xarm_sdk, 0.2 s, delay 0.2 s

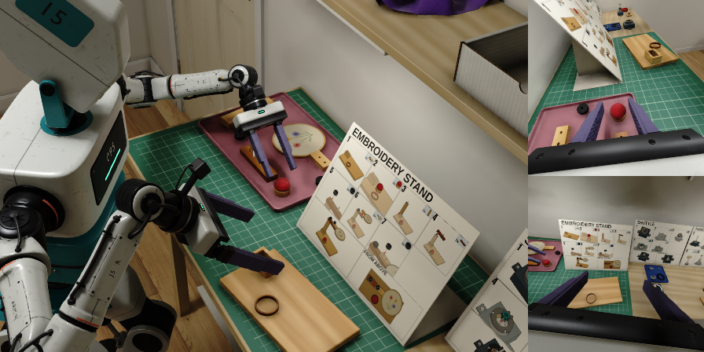R 482 -196 345, 66 38 -64, 50 -86 0, 128. L 458 318 75, 46 -62 -64, -80 -60 0, 57. Base. Camera 621 -1086 1275, -11 75 -65, 99 14 0
right.set_servo_cartesian([482.4, -196.2, 345.0, 179.7, -50.1, 30.5])
right.set_gripper_position(850)
left.set_servo_cartesian([457.7, 317.9, 75.0, -179.8, -50.3, -53.5])
left.set_gripper_position(378)
base.move(0.0, 0.0, 0.0)

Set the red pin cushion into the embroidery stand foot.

right.set_servo_cartesian([482.4, -196.3, 345.0, 179.7, -50.1, 30.5])
left.set_servo_cartesian([460.1, 313.5, 56.6, -180.1, -49.7, -53.8])
